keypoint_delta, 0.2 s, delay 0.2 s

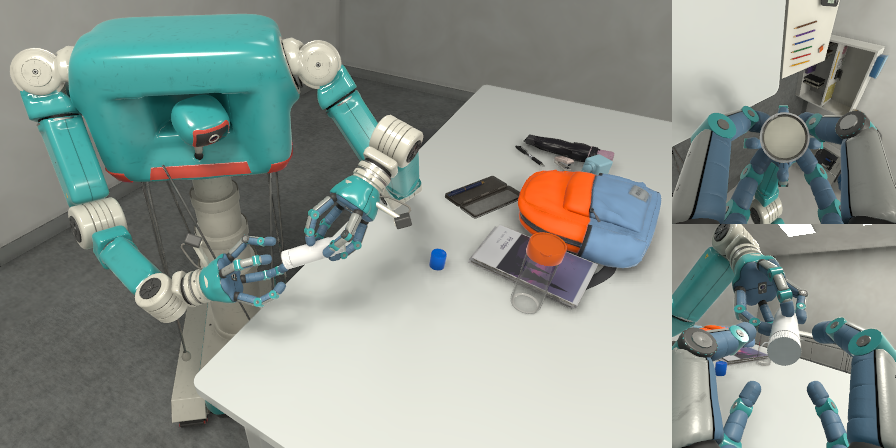R -104 518 549, 94 -34 5, 23 53 -81, 64, tips 0 -39 123, 39 0 123, 0 39 123, -39 0 123. L -20 484 554, -57 61 -55, 37 -41 -83, 33, tips 0 23 122, 23 0 122, 0 -23 123, -23 0 123. Camera 678, 0 62 79, 100 0 0

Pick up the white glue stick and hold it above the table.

R520492501504509486496492513t500509500i492500500m500492500r508500500 L504501503495503509505492484t500492496i488498496m499515493r515498493
